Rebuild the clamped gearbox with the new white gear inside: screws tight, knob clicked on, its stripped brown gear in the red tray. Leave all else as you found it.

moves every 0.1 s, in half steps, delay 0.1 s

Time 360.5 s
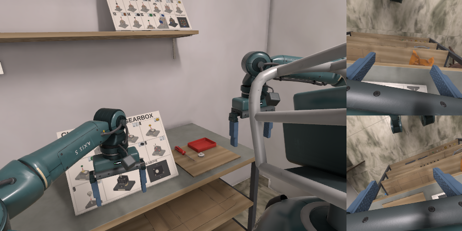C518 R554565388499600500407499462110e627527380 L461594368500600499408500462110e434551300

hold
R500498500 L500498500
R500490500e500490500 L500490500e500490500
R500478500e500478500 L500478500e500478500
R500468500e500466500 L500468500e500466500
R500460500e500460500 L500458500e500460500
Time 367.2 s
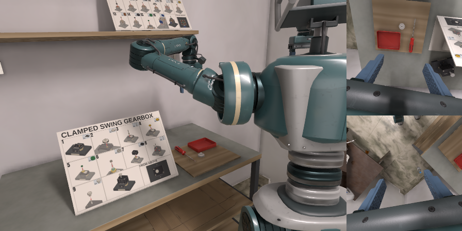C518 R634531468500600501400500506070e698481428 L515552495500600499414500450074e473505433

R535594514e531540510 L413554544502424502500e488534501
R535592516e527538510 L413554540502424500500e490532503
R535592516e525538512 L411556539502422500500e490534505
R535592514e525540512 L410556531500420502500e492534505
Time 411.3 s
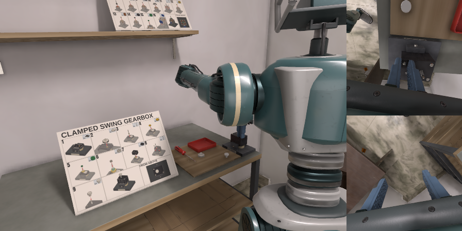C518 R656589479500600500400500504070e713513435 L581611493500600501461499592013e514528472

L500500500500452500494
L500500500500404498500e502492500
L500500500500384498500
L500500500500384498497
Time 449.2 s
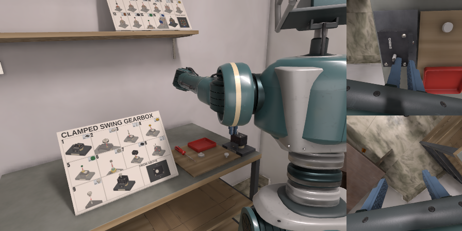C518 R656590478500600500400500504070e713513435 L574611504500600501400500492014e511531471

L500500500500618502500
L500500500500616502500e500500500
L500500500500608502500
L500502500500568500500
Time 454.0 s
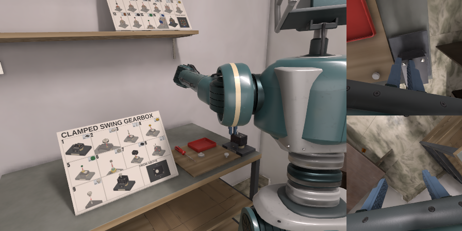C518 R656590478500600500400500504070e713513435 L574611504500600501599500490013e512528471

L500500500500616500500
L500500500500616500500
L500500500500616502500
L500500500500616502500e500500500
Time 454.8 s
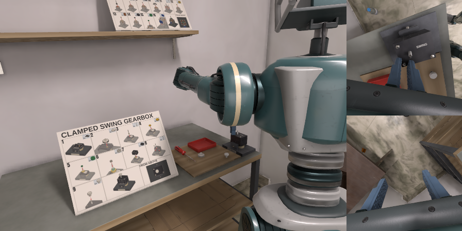C518 R656590479500600500400500504070e713513435 L574611504500600500477500403013e511531471

L498502500500616502500e500500500
L498500500500618502500
L498500500500616502500
L500502500500614502500
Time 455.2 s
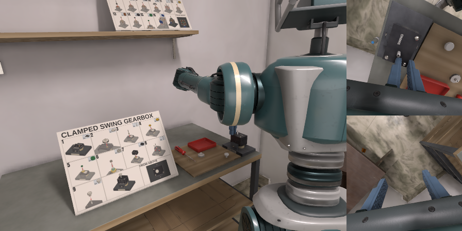C518 R656589479500600500400500504070e713512435 L574611504500600500417500444013e511531471

L500500500500618502500
L498500500500618502500e500500500
L500500500500616502500
L500500500500616502500
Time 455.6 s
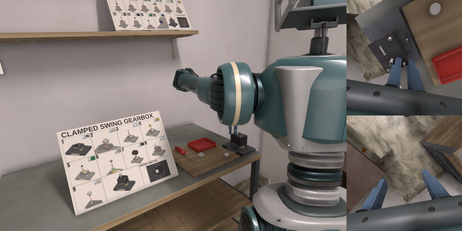C518 R656590479500600500400500504070e713512435 L574611504500600501406500535013e511531471

L500502500500608500500
L500502500500570500500
hold
hold
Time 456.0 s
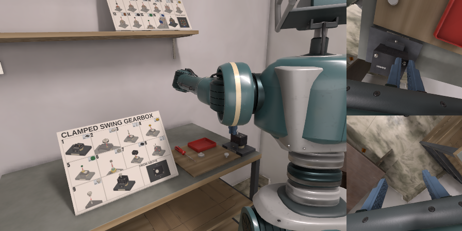C518 R656589479500600500400500504070e713512435 L574611504501600501444500583013e510532471

hold
L498500500500454500494e504496502
L498500500500406500500
L500502500500384498500
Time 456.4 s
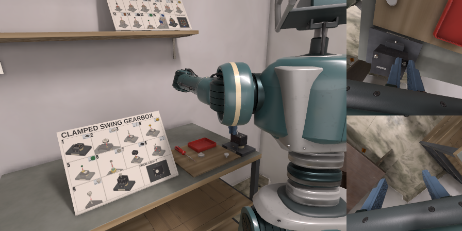C518 R656589479500600500400500504070e713512435 L574611504500600500428500569007e511532471

Re498500500 L500502500500384498500e502494500
L500502502500384498500
L500500502500382498497
L500500502500382498500
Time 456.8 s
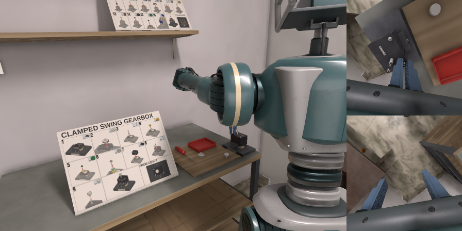C518 R656590478500600500400500504070e713512435 L574611504500600500400500491006e511531471

L500500502500384498500
L500500502500384500500e506492502
L500500500500384500507
L500500500500384498500
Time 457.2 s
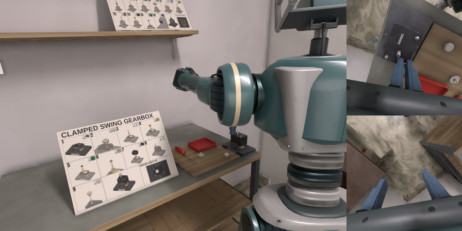C518 R656590478500600500400500504070e713512435 L574611504500600500440500420006e512530471

L500500500502384498500
L500502500500382498500
L500502500500386500500
L500502500500384500500e506490502
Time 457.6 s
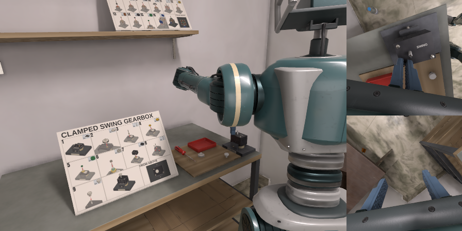C518 R656589478500600500400500504070e713512434 L574611504500600500521500402006e511530471

L500502500500384498500
L500502500500382498500
L500502500500384498500
L500502500500384500500
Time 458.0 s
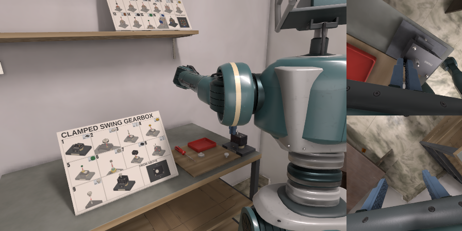C518 R656590478500600500400500504070e713512435 L574611504500600500587500450006e512529471

L500502500500382498500
L500502500500384498500e506490502
L500502500500384498500
L500502500500384500500
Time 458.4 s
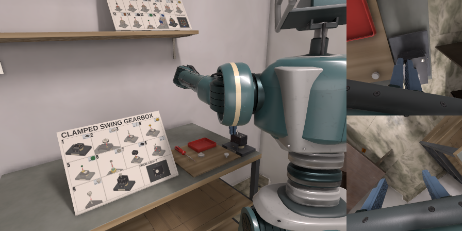C518 R656589478500600500400500504070e713512435 L574611504501600501597499522006e512528471

L500502500500384498500
L500502500500382498500
L500502500498382498500
L500502500498384498500e508488501
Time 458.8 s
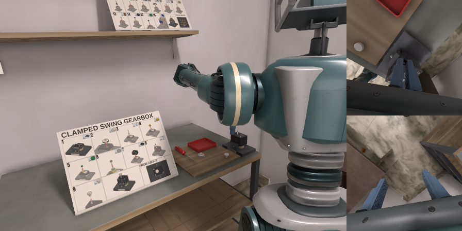C518 R656590478500600500400500504070e713512435 L574611504500600501548499588006e512527471

L502502500500390498500
L502502500500432500500
L500500500500482500510
L500500500500542500507
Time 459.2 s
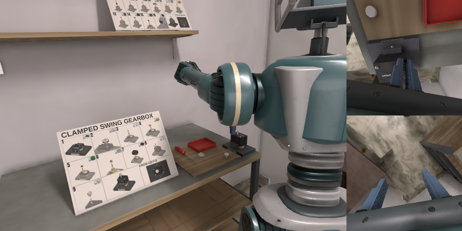C518 R656589478500600500400500504070e713512435 L574611504500600500478500597006e514525471

L500500500500590500500
L500500500500612502500
L500500502500618502500
L500502500500618502500
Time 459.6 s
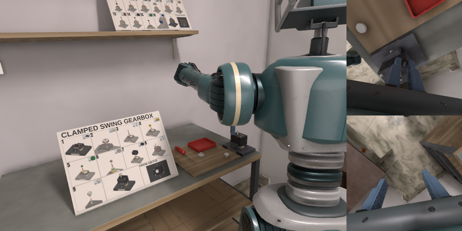C518 R656589479500600500400500504070e713512435 L574611504500600500539500592013e513527471

L500500500500616502500
L498500500500616502500
L500502500500618500500
L500502500500616500500e500500500
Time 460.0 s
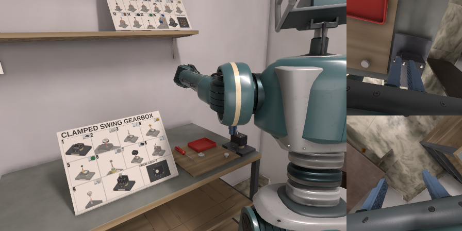C518 R656590479500600500400500504070e713512435 L574611504500600500595500531014e512528471

L500500500500616502500
L500500500500616502500
L500500500500616500500
L500500500500616500500
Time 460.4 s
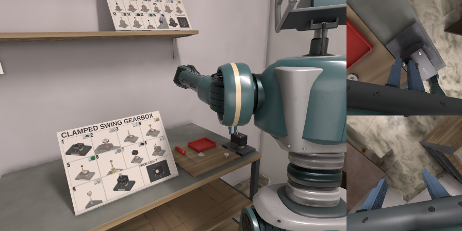C518 R656590479500600500400500504070e713512435 L574611504500600500591500458014e512528471

L500500500500616502500
L500500500500618502500
L500500500500616500500e500498500
L500500500500616500500
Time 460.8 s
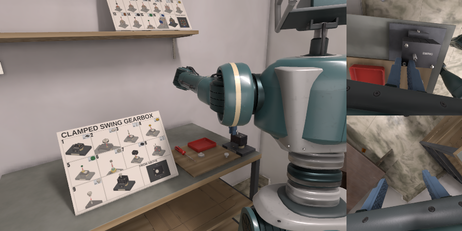C518 R656590479500600500400500504070e713512435 L574611504500600500519500402013e511530471

L500500500500616502500
L500502500500616502500
L500502500500616500500
L500500500500616502500
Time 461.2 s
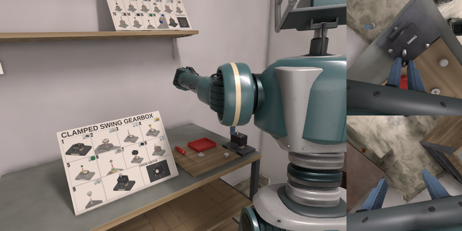C518 R656590479500600500400500504070e713512435 L574611504500600500448500415013e511530471

L498500500500616502500e500500500
Re502506500 L500500500500618502500
L500500500500616500500
L500500500500618502500
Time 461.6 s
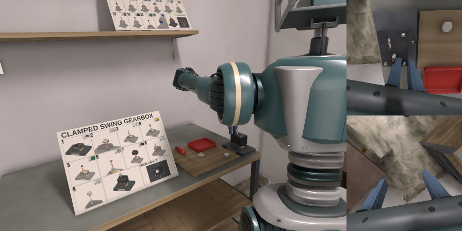C518 R656590479500600500400500504070e713513435 L574611504500600501400500494014e511531471

L500500500500616502500
L500500500500618502500e500500500
L500502500500608500500
L500502500500570500500
